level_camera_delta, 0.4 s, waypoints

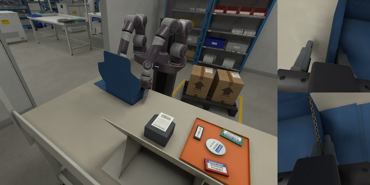R -174 572 922, -27 90 -34, -77 1 63, 6. L 39 564 766, -17 92 -37, -78 11 62, 49. Base. Camera 592, 2 56 83, 100 -4 0

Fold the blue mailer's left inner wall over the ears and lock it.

R498506500499500500494 L510499492500500499499 B500500500
